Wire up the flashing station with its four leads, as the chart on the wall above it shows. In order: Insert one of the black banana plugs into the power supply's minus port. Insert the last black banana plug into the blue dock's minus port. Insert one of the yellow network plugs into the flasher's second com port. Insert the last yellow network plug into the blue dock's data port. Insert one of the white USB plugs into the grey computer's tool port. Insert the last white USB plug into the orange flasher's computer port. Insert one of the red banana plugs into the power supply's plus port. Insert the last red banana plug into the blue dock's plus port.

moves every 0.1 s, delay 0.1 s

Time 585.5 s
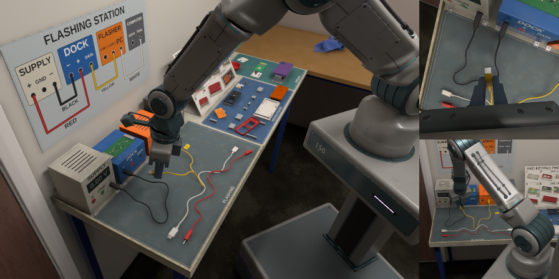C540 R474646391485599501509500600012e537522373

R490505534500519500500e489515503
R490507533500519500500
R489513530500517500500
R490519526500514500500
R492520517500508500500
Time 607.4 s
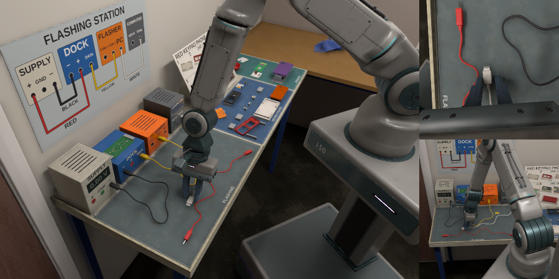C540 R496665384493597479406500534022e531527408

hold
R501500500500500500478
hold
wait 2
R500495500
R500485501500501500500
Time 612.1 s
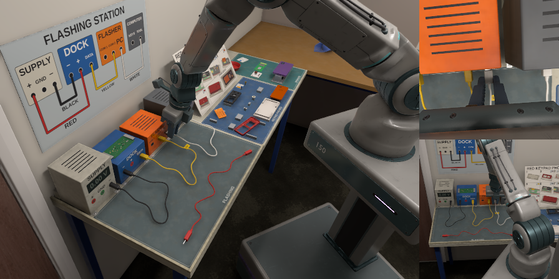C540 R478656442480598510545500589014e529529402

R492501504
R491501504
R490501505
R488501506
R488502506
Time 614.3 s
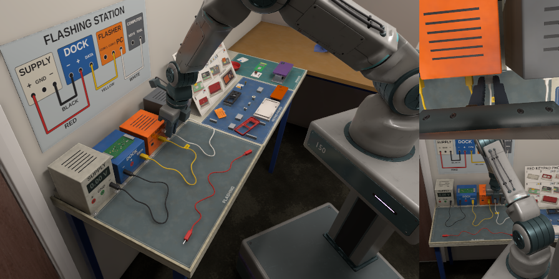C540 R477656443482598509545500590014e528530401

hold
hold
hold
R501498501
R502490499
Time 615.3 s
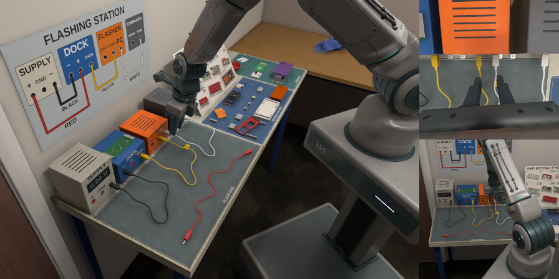C540 R484645432479598506532501595027e537517398

R519491455501481502500
R514496459500481502500
R508501462500480501500
R505502465499480501500
R503504465499480501500
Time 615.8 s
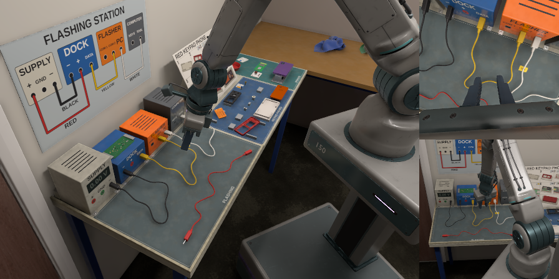C540 R491644411475597499498501600027e544509401

R503504466499481501500
R502504467499481501500
R502504466499481501500
R503505466499481502500
R503505466499481502500
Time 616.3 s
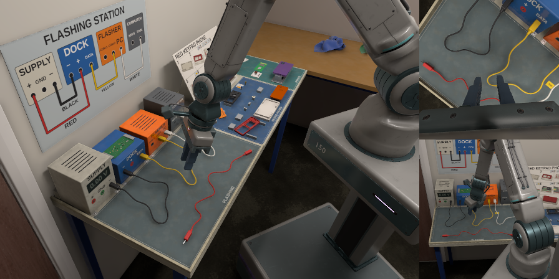C540 R493646392475596488461501592027e544510403

R503504467499480501500
R503504466499480501500
R503504466499480501500
R504504467499481501500
R504504466499481501500
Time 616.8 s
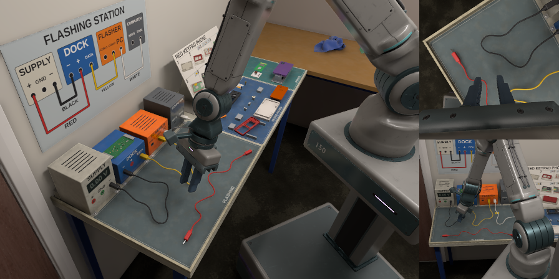C540 R495648376479596480434501575027e541513402

R504504466499481501500
R503504467499481502500
R503506467499481502500
R503513471499483501500
R503520476499486501500
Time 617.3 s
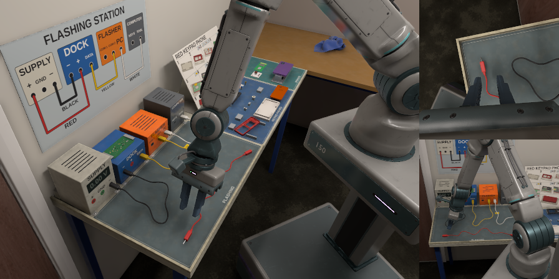C540 R497652359485595472412500548027e537517398

R502523486500492501500
R501520494500496500500
R500511499
hold
hold
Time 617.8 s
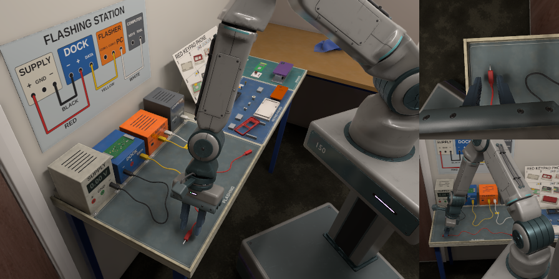C540 R497660356487595471409500541027e532524397

hold
R500501500
R499501501
R498501502500501501500
R498503503
R500505501
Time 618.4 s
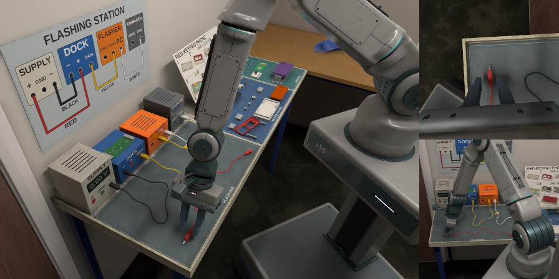C540 R497660356486595471409500542027e531525398

R500506500
R500506500
R500506500
R500506500
R500506500
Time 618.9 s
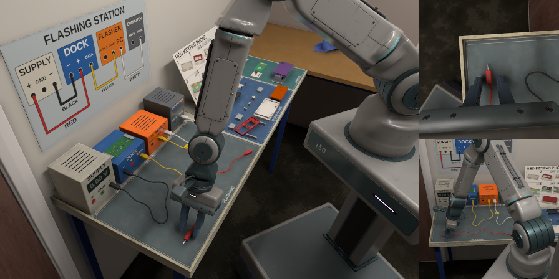C540 R497663356486595471409500542027e530528398

R500506500
R500506500
R500506500
R500500500
hold
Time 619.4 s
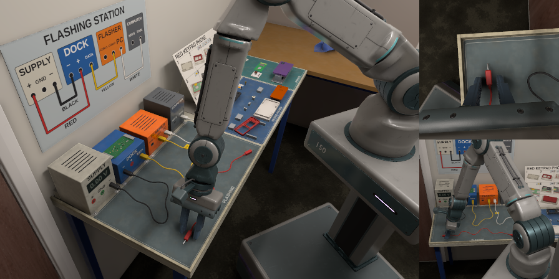C540 R497665356486595471409499542027e529529399

hold
hold
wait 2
R500500500500500500473
hold
hold
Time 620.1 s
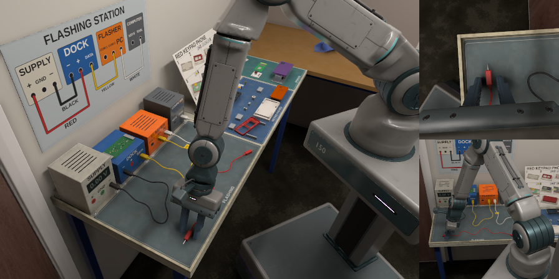C540 R497665356486595471409499542011e529529399

hold
R500499500
R500492500
R499483500499501500500
R492478501499506500500
R484479503500512499500
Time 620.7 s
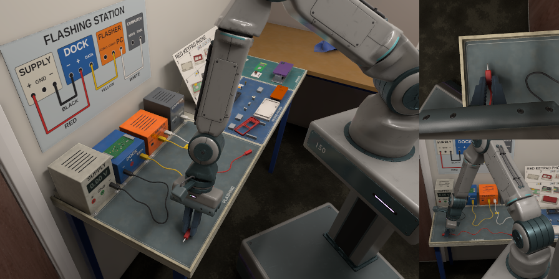C540 R496661356485594470410500543009e532525399

R478484503500516499500
R475488503500518500500
R474491504501519500500
R474492504501519500500
R475492504500519500500
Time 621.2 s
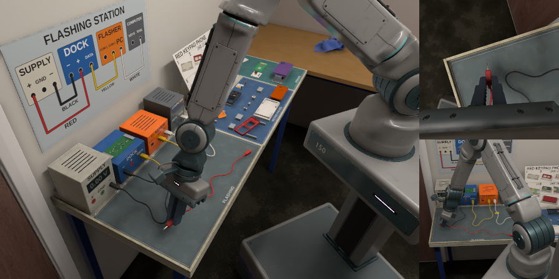C540 R484653358478595476427500568009e535521389

R475491505500519500500
R474491505500519500500
R475492503501519500500
R476494505501519501500
R477494505500519501500
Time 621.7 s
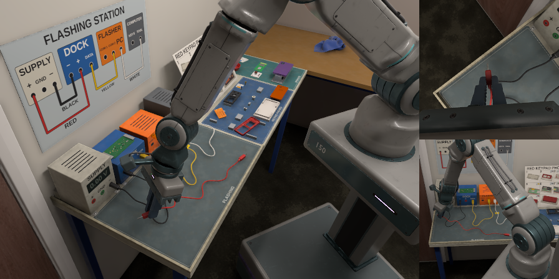C540 R471649360471595485454500589009e537521375

R479496505500519500500
R481498505500519500500
R482499505501519500500
R483500506501519500500
R484501505500519500500
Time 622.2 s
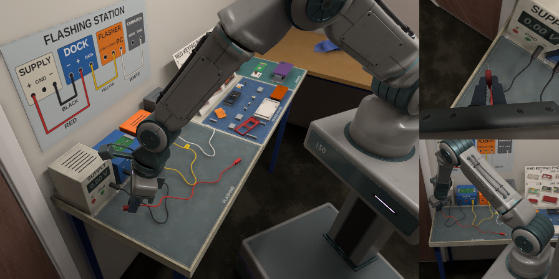C540 R460647362468595496487500599009e538527360

R485502505500519501500
R485502506500519501500e501522473
R486502505500519500500e501524474
R486503505500519500500
R486503506501519500500
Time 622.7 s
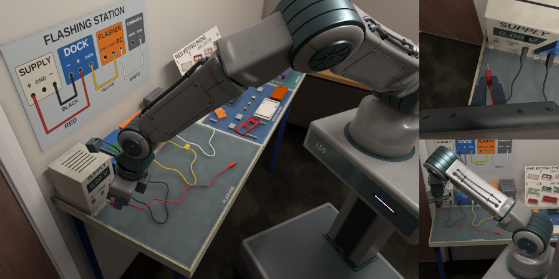C540 R452648365468594508525500597009e539538348

R486508506501517500500
R486514505500514501500
R489518505500510501500
R492518505
R496512502500501500500
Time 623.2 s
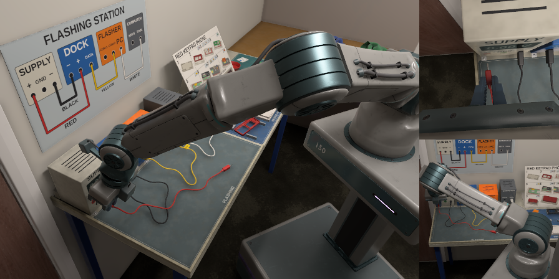C540 R446655367470594516545500589009e536552344

R499505501
hold
hold
hold
R498500500
R496499501
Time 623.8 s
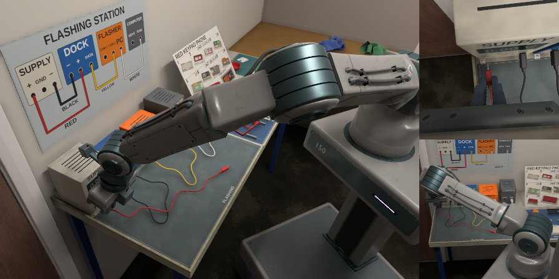C540 R445656367470594515545500589009e535553345

R494499502
R494499502
R495499503
R495500503
R494500503
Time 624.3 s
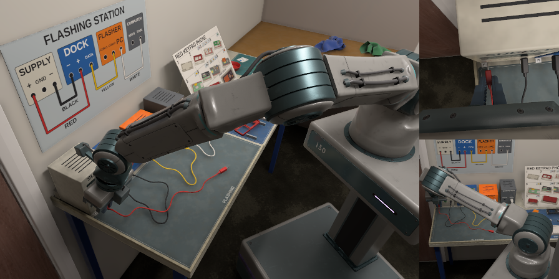C540 R443656368470594515545500589009e533554346

R494500503
R494499503
R492500504
R491500504500500501500
R491500504
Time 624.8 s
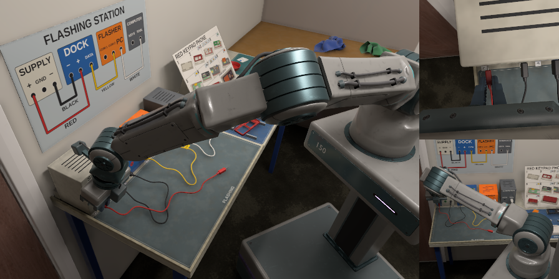C540 R441656369471595515545499589009e532556348

R489500505
R487500507
R486500507
R484501508
R484501508
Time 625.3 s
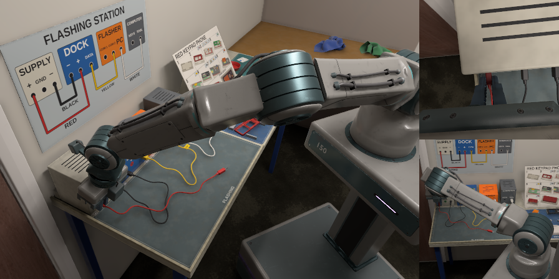C540 R440656370473595515546499589009e531558349

R483501509
R481501510
R498502501500500500500 B500500500
hold
hold
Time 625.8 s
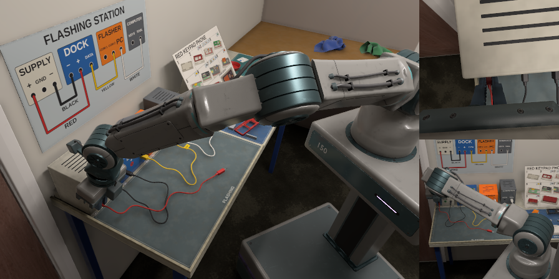C540 R440656370474595515545499589009e531557349

hold
R497502501
hold
R498502500
R500502500
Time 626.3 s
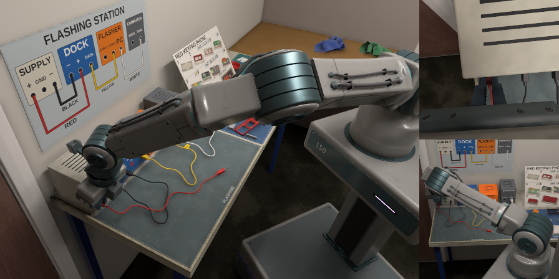C540 R440656370474595515546499589009e531557349

R501502499
hold
hold
hold
R501502499500500499513
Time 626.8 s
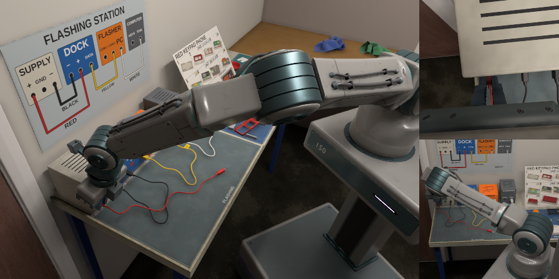C540 R440656370473595515546499589009e531557349

hold
hold
R500500501
R501499501
R504491499
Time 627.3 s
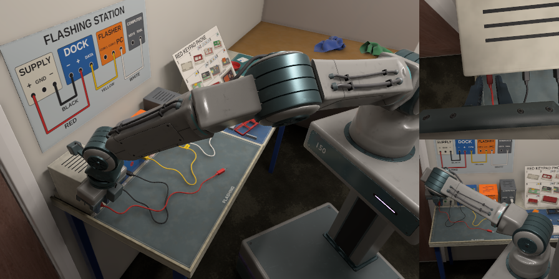C540 R440656369474595515545498589022e531557349

R509481498499502500500
R520474498499507500500
R532475501499512499500
R540480503499516499500
R543486506499519498504
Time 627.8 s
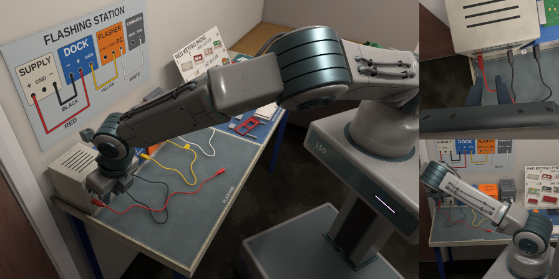C540 R452646370477596517558500581022e539544343

R540491509499520498500e520484483
R536495511499521499500e517490485
R531498513499521499500e512494489
R527501514498520499500e508497492
R524502516499520500500e505499494
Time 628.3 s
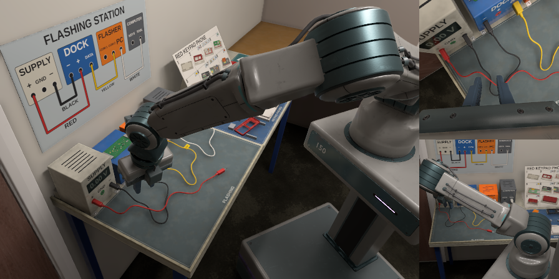C540 R470643376485597521584501555026e547538337

R524504516499520500500e504501495
R523504516499520500500e503501497
R523504516499520499500
R523504516499520499500
R523504515499521500500
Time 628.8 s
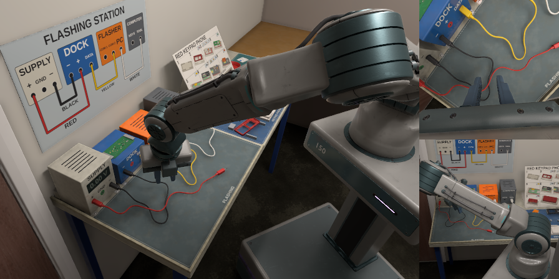C540 R482645385494597523598501521026e549538335

R523504515499520500500
R523504515499520500500
R523503516499520500500
R523503516499520500500
R522504515499520500500
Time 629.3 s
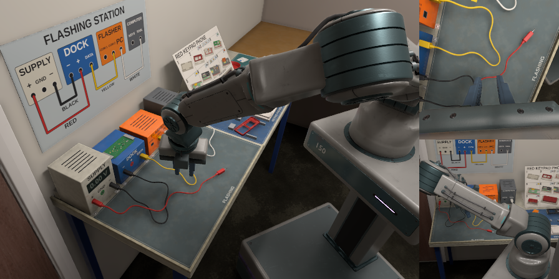C540 R494647393501598522599502485026e549538336

R522504515499520500500e496504502
R523504515499520500500e496504502
R523503516499520500500
R523504516499520499500
R522504515499520499500
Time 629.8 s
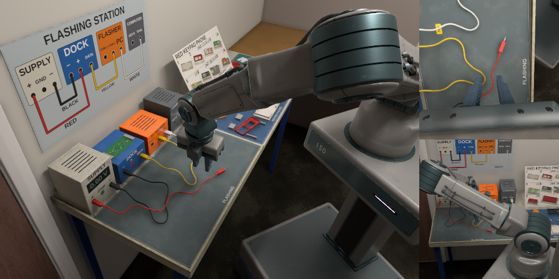C540 R506649401509598518587501451026e546539338

R523504514499520500500
R522505514499520500500
R520512514499518500500
R517519511499515500500
R510522507499509500500e488515506
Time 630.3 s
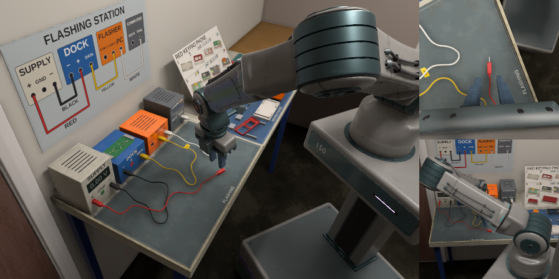C540 R516655408514598512566500425026e542541342

R504520503500504500500
R501513500500501500500
hold
hold
hold
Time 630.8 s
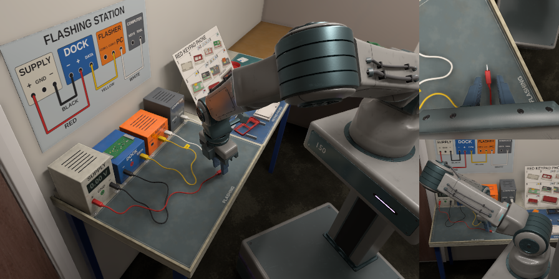C540 R517660409514598511563500422026e539545343

hold
R499500501500499500500
R498501501501498499500
R499503501
R499505500
R500506500
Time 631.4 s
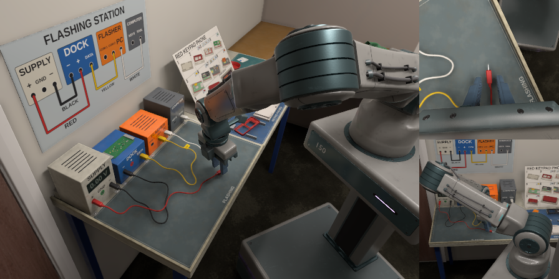C540 R517661409515598513565500424026e539546343

R500506500
R500506500
R500506500
R500506500
R500506500
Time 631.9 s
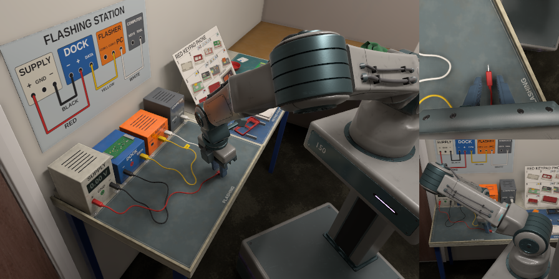C540 R517664409515598512565500424026e537548343

R500506500
R500500500
hold
hold
hold
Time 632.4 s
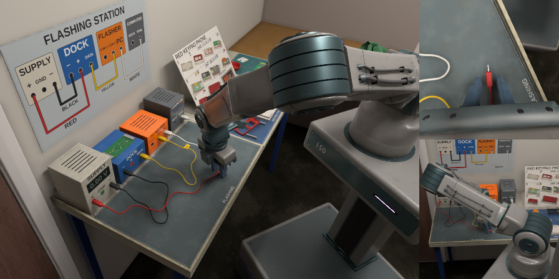C540 R517665409515598513565500424026e537548343

hold
hold
R500500500500500500474
hold
hold
hold
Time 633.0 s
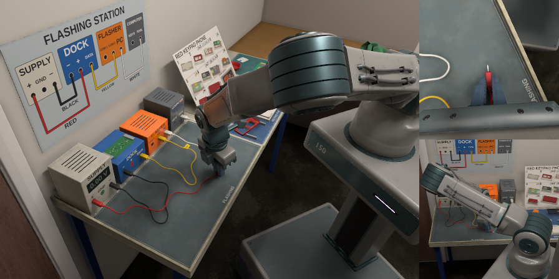C540 R517665409515598512565500424009e537548343

R500499500
R500491500500499500500
R499481500500498500500
R494477500500493500500
R488479500500487500500
R484485499500483500500
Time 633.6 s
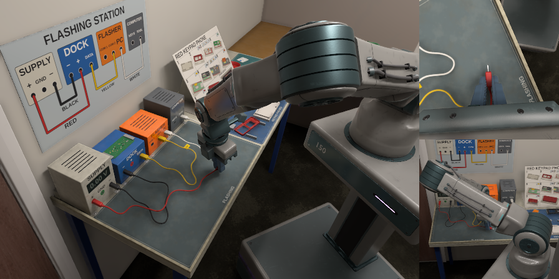C540 R514657409513598514572500430009e540542343

R482489499500481500500
R482491499500480500500
R482491499500480500500e502495501
R483491499500480500500e502495501
R482491499500480500500e502494502
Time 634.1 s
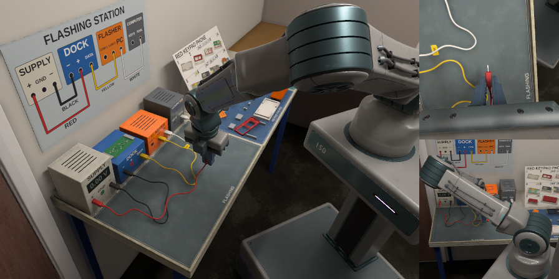C540 R505651408508598518592500460009e542539343

R482491499500480501500
R482491499500480501500
R482491499500480500500
R482492498500481500500
R482492498500481500500
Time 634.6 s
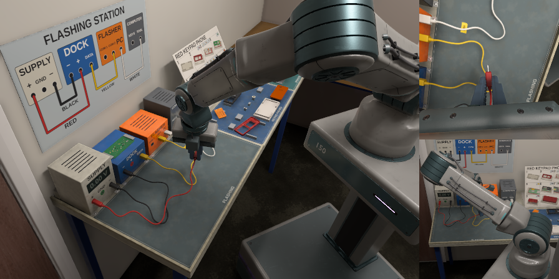C540 R497647408502598519600500491009e542534346

R482493498500480500500
R482494499500480500500
R481496498500480500500
R481498497500480501500
R481500497500480501500e495499509
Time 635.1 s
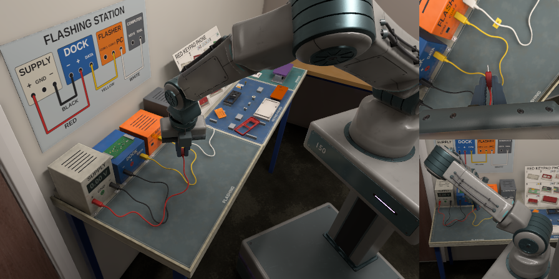C540 R487644406495598519596500527009e541531351

R481502497500480500500
R481504497500481500500
R481505496500481500500
R481505496500480501500
R480505496500480501500
